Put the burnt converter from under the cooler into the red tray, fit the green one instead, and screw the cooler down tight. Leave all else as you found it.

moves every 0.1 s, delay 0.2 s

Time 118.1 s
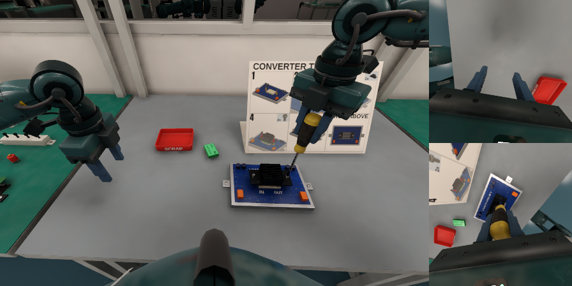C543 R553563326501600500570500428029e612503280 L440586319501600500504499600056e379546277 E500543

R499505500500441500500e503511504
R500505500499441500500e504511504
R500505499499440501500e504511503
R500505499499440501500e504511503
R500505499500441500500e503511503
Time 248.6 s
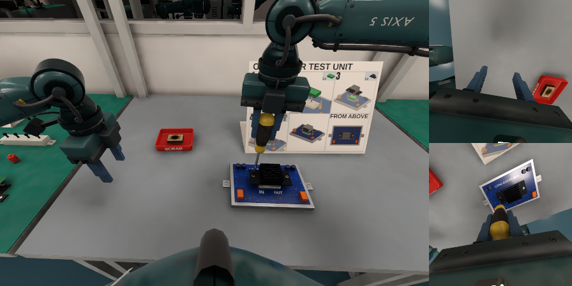C543 R528564327501600500595499467029e597508296 L441585319500600500504500600056e379542278 E500543

R500507500501558500500
R500505500500554500500
R500499501500534500500
R500492501500509500500
R500491501500479501500
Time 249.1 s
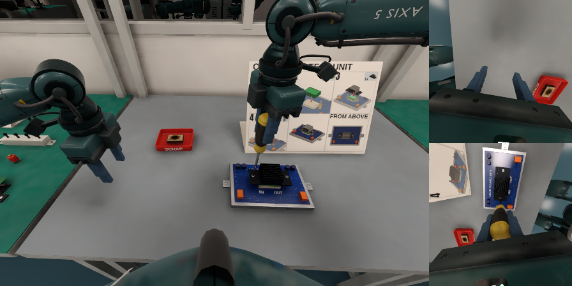C543 R529564327501600500520500402029e596502294 L441585318500600500504500600056e379543278 E500543

R500493500501454501500
R500500500500443500500e502509504
R499500501500441500500
R499500500500441500500
R499500500500441501500
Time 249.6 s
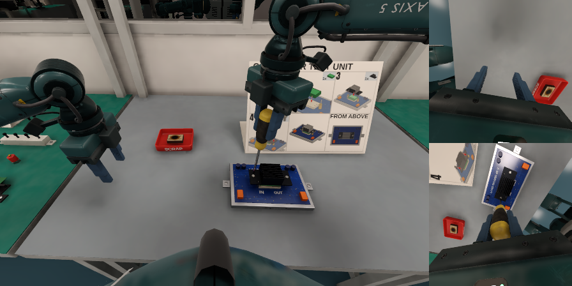C543 R529561327501600500569499428029e597505295 L441585318500600500504500600056e379542278 E500543

R500500500500441501500
R500500500500441500500e501509504
R499500499500440500500
R499500499500440500500
R500500499500441501500
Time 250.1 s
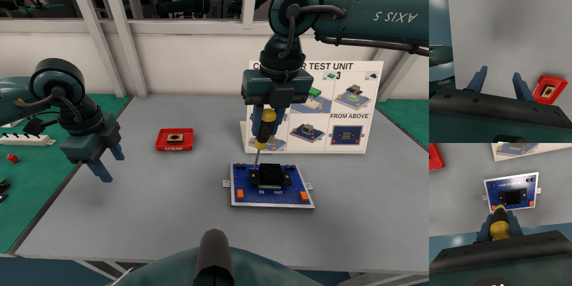C543 R528561327500600500598500518029e598510297 L441585318500600500504500600056e379542278 E500543

R500500499500441501500e501508503
R499500500500441500500
R499500499500440500500
R500500499500441500500
R501500499500441500500
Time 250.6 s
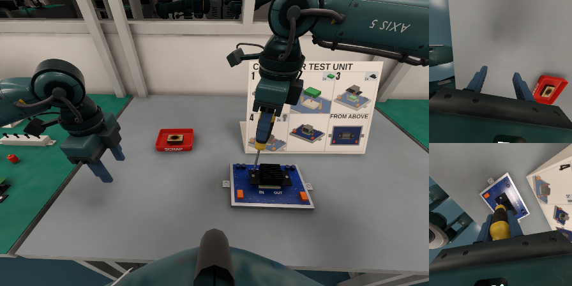C543 R528561326500600500518500598029e598517300 L441585318500600500504500600056e379543278 E500543

R501500499500441500500e500507502
R500500500500441500500
R500500500500440500500
R500500500499440500500
R501500500499440500500e499506502
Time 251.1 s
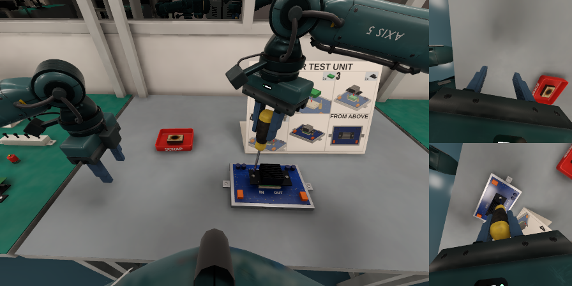C543 R528561326500600500428500569029e598521301 L441585318500600500504500600056e379542278 E500543

R500500500500445500500
R500500500500465500500
R500500500500487500500
hold
hold
